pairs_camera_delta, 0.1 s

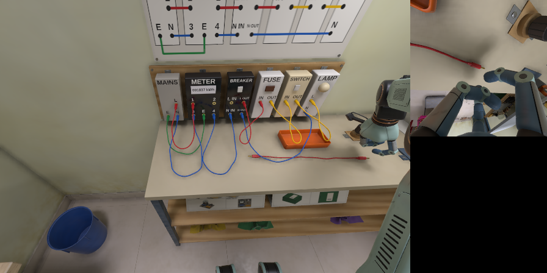R 613 48 619, 33 67 67, 94 -22 -25, 28, tips 0 28 102, 17 9 132, -16 9 133. Base. Camera 535, 0 -70 -72

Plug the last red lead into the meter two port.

position x=+0 y=+12 z=+11 grip=+1 thumb thumb_x=+0 thumb_y=+0 thumb_z=-1 index index_x=+0 index_y=+0 index_z=+0 middle middle_x=+0 middle_y=+0 middle_z=+0
